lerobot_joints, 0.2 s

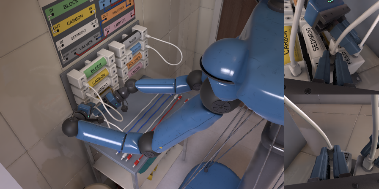R joints -29 33 53 53 -39 15, 647 225 912, 42 80 -43, 0 47 88, 13. L joints 24 28 75 64 -92 1, 647 245 981, 42 -80 -43, -1 47 -88, 13. Torso joints 683. Base. Camera -57 728 1831, 45 -56 -70, -81 -59 -5
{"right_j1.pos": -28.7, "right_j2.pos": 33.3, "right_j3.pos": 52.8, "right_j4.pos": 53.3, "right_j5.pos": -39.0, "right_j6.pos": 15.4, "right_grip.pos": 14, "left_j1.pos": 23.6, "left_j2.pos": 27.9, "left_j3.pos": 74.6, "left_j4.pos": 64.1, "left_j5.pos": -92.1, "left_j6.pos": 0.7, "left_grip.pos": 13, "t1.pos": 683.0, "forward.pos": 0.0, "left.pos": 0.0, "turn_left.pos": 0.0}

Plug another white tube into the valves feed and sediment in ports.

{"right_j1.pos": -27.7, "right_j2.pos": 38.9, "right_j3.pos": 42.4, "right_j4.pos": 58.7, "right_j5.pos": -36.9, "right_j6.pos": 8.6, "right_grip.pos": 0, "left_j1.pos": 22.7, "left_j2.pos": 31.6, "left_j3.pos": 67.8, "left_j4.pos": 63.9, "left_j5.pos": -89.2, "left_j6.pos": -1.5, "left_grip.pos": 0, "t1.pos": 683.0, "forward.pos": -0.8, "left.pos": 0.0, "turn_left.pos": 0.1}
